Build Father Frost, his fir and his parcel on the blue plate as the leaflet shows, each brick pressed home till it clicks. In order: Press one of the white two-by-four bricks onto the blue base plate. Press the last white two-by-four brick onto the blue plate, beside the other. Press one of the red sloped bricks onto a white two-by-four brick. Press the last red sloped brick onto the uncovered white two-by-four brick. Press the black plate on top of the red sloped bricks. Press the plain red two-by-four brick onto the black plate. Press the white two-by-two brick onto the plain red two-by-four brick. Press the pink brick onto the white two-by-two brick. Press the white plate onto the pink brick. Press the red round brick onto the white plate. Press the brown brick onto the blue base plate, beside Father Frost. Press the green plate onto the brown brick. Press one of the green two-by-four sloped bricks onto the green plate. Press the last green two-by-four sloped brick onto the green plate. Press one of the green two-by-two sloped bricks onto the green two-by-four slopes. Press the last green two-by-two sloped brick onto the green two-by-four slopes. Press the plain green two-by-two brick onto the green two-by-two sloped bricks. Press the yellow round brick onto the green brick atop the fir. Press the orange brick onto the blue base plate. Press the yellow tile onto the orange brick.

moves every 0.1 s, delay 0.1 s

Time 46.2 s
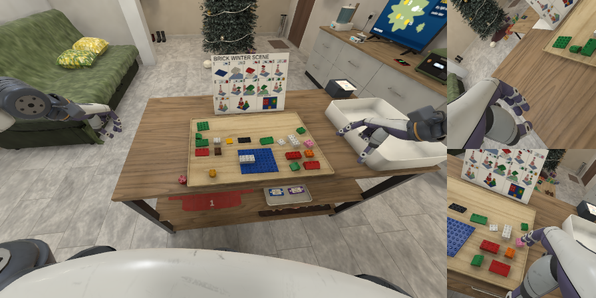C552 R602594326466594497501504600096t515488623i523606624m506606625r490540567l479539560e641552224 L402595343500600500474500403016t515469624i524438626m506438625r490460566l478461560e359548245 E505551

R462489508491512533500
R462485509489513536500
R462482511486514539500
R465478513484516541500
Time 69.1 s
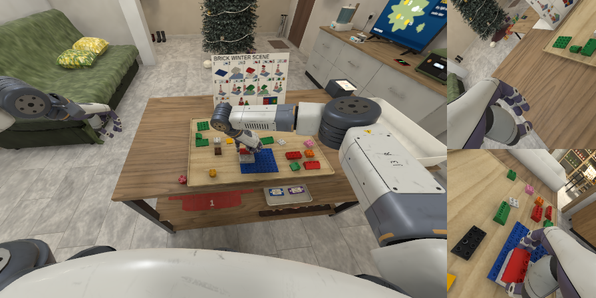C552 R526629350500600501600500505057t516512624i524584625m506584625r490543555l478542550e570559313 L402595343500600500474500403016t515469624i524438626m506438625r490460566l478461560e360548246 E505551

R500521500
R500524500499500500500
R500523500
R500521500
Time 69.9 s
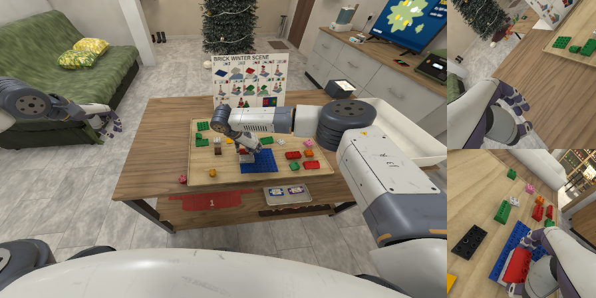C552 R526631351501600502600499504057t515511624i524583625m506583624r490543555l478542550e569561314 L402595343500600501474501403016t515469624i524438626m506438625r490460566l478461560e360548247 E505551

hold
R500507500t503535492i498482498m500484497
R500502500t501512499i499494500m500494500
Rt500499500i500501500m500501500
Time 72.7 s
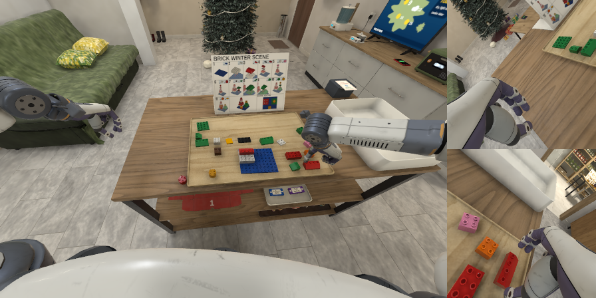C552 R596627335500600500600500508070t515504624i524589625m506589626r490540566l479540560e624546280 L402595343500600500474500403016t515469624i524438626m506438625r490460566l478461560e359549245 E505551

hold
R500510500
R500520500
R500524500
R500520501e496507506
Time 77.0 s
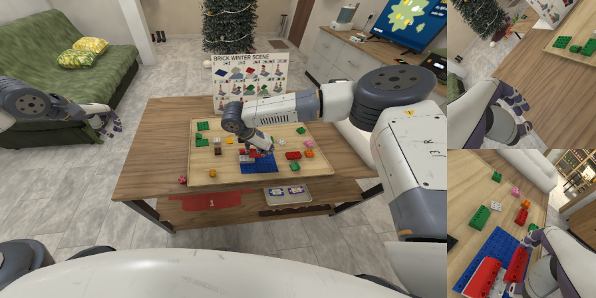C552 R532622341501600500600499505057t515512625i524583625m506584625r490543555l478541551e575542311 L403595343500600500474500403016t515469624i524438626m506438625r490460566l478461560e360549246 E505551

R492516500
R498509500
hold
hold
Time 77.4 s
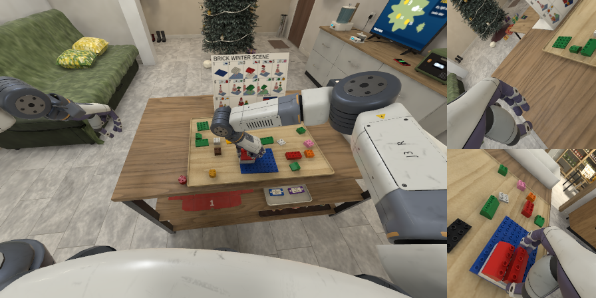C552 R526627342501600500600499504057t515512625i524583625m506584625r490543555l478541551e569546313 L402595343500600500474500403016t515469624i524438626m506438625r490460566l478461560e359549245 E505551

hold
R500502501500498500500
R500504502
R499506504500498500500
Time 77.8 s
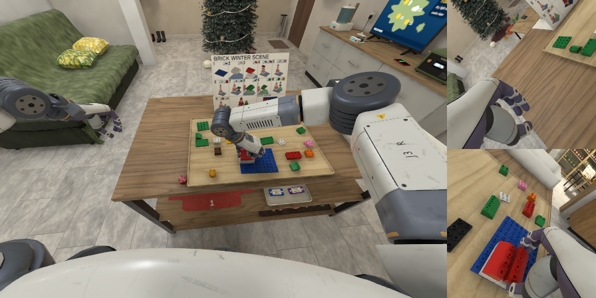C552 R526628342501600500600499505057t515512625i524583625m506584625r490543555l478541551e569546313 L402595343500600500474500403016t515469624i524438626m506438625r490460566l478461560e359549246 E505551

R498506504
R500505501
R502503498
R503503498
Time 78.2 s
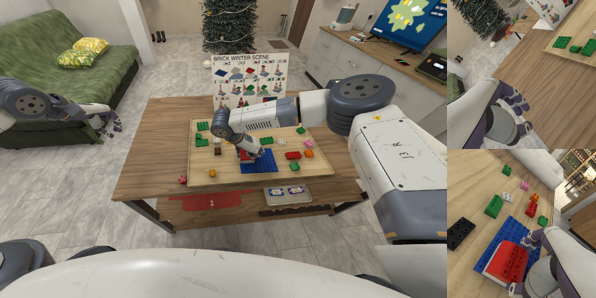C552 R526629343501600500600499506057t515512625i523584625m506584625r490543555l478541551e568548313 L402595343500600500474500403016t515469624i524438626m506438625r490460566l478461560e360549246 E505551

R503502498
R501502501
R499502503
R497502502
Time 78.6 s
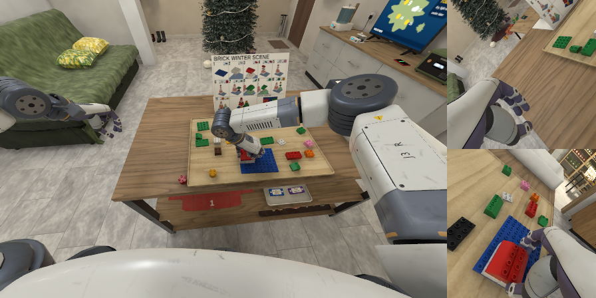C552 R526629343500600500600500506057t515511625i523583625m506583625r490543555l478541551e569547313 L402595343500600500474500403016t515469624i524438626m506438625r490460566l478461560e360549246 E505551

R497502499
R500502498
R503502497
R503503498
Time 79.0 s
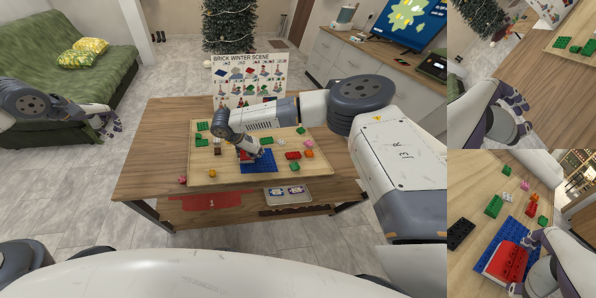C552 R526629343500600500600500506057t515511624i523583625m506583625r490543555l478541551e568548313 L402595343500600500474500403016t515469624i524438626m506438625r490460566l478461560e359549245 E505551

R501504500
R500510500
R500516500
R500522500
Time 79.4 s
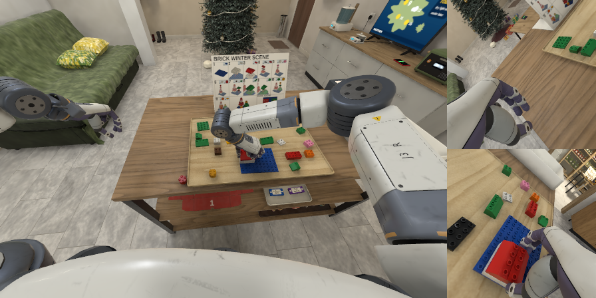C552 R526630343501600501600499506057t515511624i523583625m506583625r490543555l478541551e569548314 L402595343500600500474500403016t515469624i524438626m506438625r490460566l478461560e360549246 E505551

R501524500e495511501
R501523500
R500521500
R500513500
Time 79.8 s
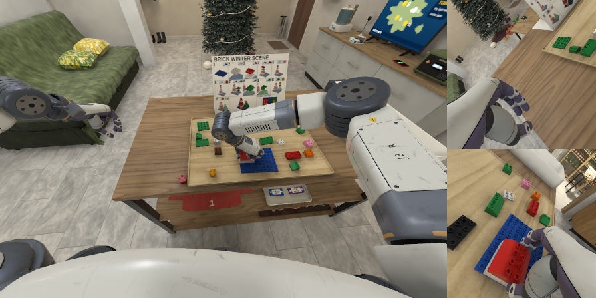C552 R526633344501600501600499506057t514511624i523582625m506582624r490543555l478541551e568549314 L403595343500600501474501403016t515469624i524438626m506438625r490460566l478461560e360549247 E505551

R500505499
hold
R500506500
hold
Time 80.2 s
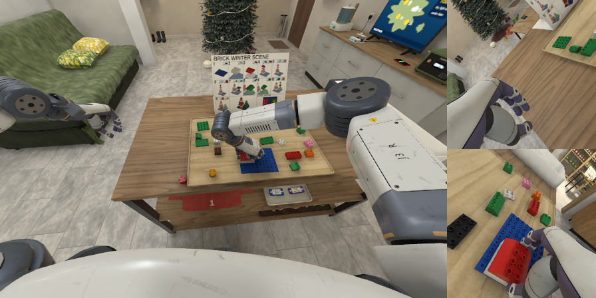C552 R526632343501600501600499506057t515511624i523582625m506582624r490543555l478541551e568549314 L402595343500600500474500403016t515469624i524438626m506438625r490460566l478461560e360549246 E505551

hold
R500504500t502524496i499488499m500489498
R500502500t500501500i500500501m500499500
R500501500t500498500i500502500m500502500
Rt500496500i500504500m500504500
Rt500490499i500509499m500509500r500499502l500499501
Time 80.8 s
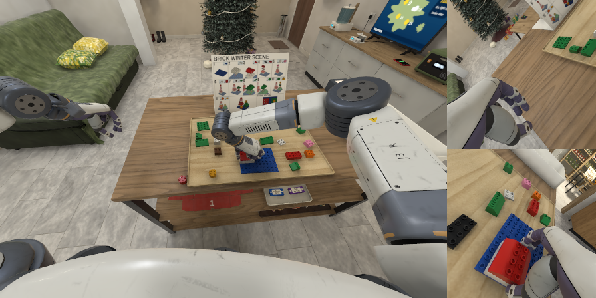C552 R526632343501600500600499506061t515508624i523584626m506584624r490543555l478541551e568549313 L402595343500600500474500403016t515469624i524438626m506438625r490460566l478461560e359549246 E505551

Rt500492500i500508500m500509501r500498506l501498505
Rt500497500i500502500m500503501r500499504l500499504
R500499500t501503501m500498501r500497504l500499503
Rr500499505l500499504
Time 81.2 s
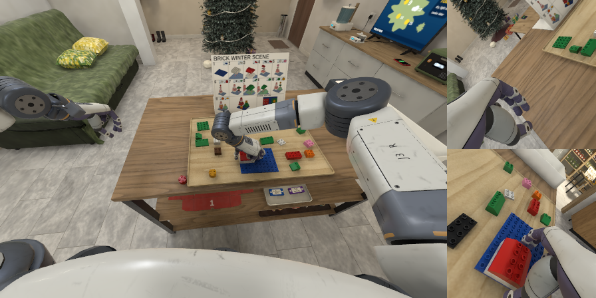C552 R526632343501600500600499506077t514500624i523592625m506593625r490542559l478540554e568549313 L402595343500600500474500403016t515469624i524438626m506438625r490460566l478461560e359549246 E505551

R500498500l501499504
R500493500t500501500r500501503l501500504
R500486500r500500502
R500479502500497500500
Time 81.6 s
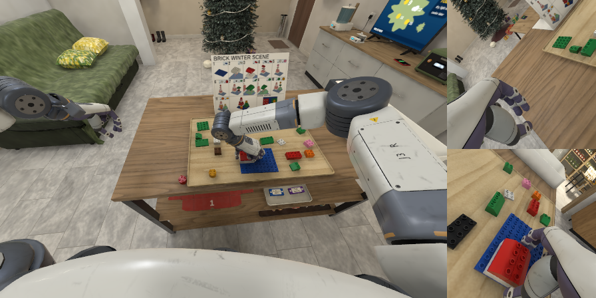C552 R526631343500600500600500506071t515504625i523590625m506590626r490540565l479539559e568549313 L402595343500600500474500403016t515469624i524438626m506438625r490460566l478461560e359549245 E505551

R500476505500492500500
R500482510500484500500
R500490515500477500500e507484497
R501497518500473500500
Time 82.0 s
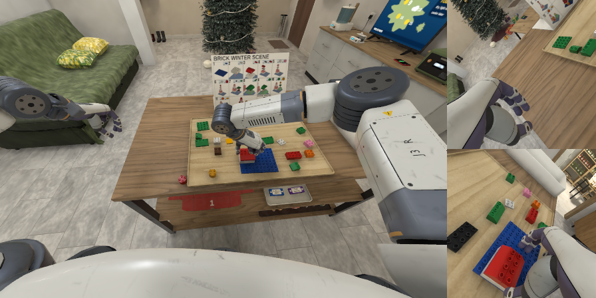C552 R526623345500600500599500516071t515504625i523590625m506590626r490540566l479539560e570543312 L402595343500600500474500403016t515469624i524438626m506438625r490460566l478461560e360549246 E505551

R501499520500472500500
R501501516500477500500
R500501511500484500500
R500500506500491500500
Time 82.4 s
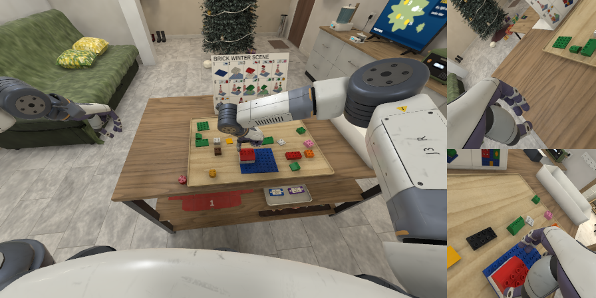C552 R526623351500600500587500549071t515504625i523590625m506590626r490540566l479539560e573540311 L402595343500600500474500403016t515469624i524438626m506438625r490460566l478461560e359549246 E505551

R500500502
hold
hold
Rm500499500
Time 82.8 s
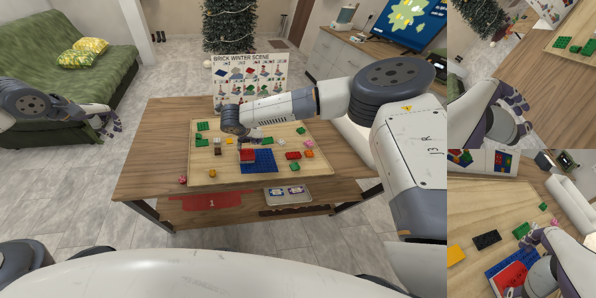C552 R526623353500600500583500555071t515504625i523590625m506590626r490540566l479539560e575540311 L402595343500600500474500403016t515469624i524438626m506438625r490460566l478461560e359549246 E505551

Rt500496500i499504501m500487497
Rt500491500i496510500m499466481
Rt500486499i494513499m500460463
Rt500488498i493510498m501470459
Rm501487472
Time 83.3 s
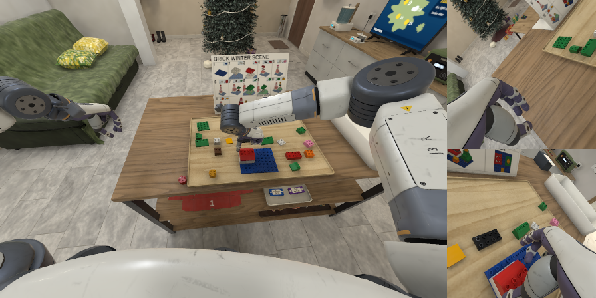C552 R526623353500600500583500555068t515497625i521598626m505564614r490540566l479539560e575540311 L402595343500600500474500403016t515469624i524438626m506438625r490460566l478461560e359549246 E505551

hold
Rt500499500m500499494
Rm500500496
R500500501t500513502i500494502
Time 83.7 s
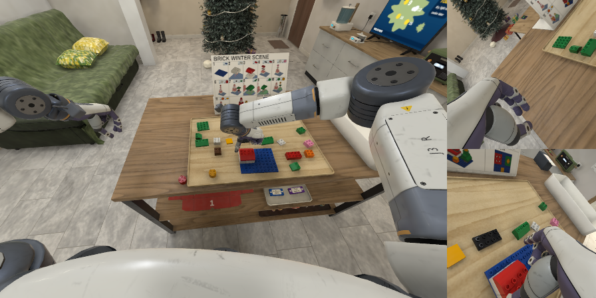C552 R526623353500600500583500555071t515488623i515605624m506543578r490540566l479539560e575540311 L402595343500600500474500403016t515469624i524438626m506438625r490460566l478461560e359549246 E505551

R500500503500497500500t500516501i500488502
R500500505500492500500i500488501
R501500510500485500500t500508496i500489497e512506498
R501500514500479500500t500510490i500491491e516507497
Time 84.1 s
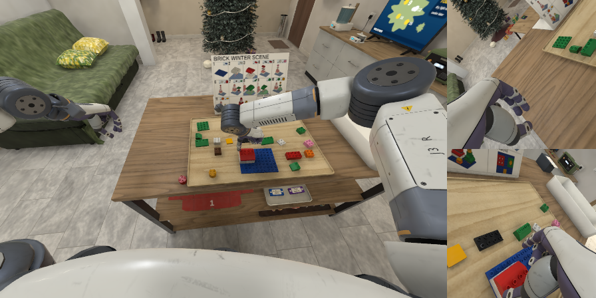C552 R526623353500600500582500557053t515501625i515596626m506543575r490540566l479539560e575540311 L402595343500600500474500403016t515469624i524438626m506438625r490460566l478461560e360549246 E505551

R501501518500474500500t501511483i501488482e519502495
R501501519500471500500t501508486i501490485
R501501520501469500500t500509491i501490491
R500502520501469500500t499503497i500497498
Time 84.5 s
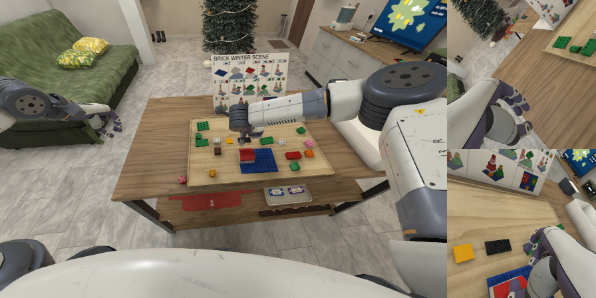C552 R527623360501600500558500581030t517515609i516578609m506543575r490540566l479539560e581541309 L402595343500600500474500403016t515469624i524438626m506438625r490460566l478461560e359549245 E505551

R501504521500469500500t500505499i500496500e517501494
R501507521500470500500t501505499i501494498m500500498r500500499l500500499e514502495
R501510519500472501500t501502500i500498500m500500499r499500500l500500499e512505496
R501512517500475501500t500506499i501493498m500500498r500500499l500500499e510508497
